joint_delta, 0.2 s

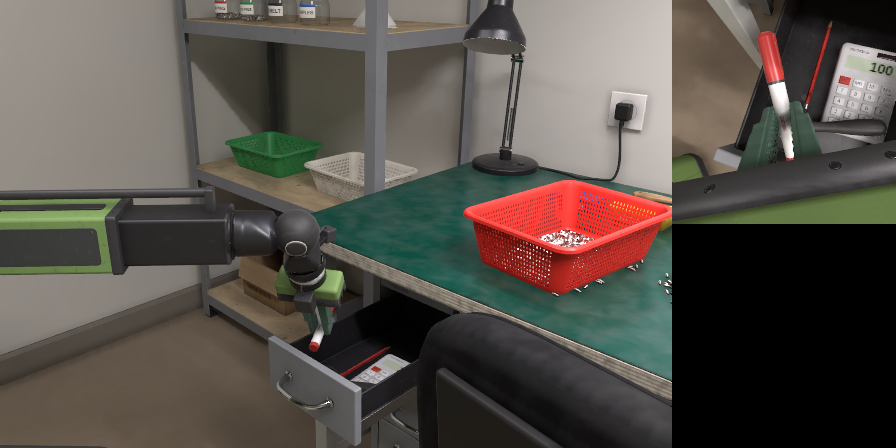R joints 87 142 25 -83 -75, 192 -689 126, 43 -11 -90, -25 -97 0, 16. Torso joints 351. Camera -849 -755 730, 93 3 -36, 3 -100 -1

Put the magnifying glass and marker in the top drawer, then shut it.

R500500500500500485 T472
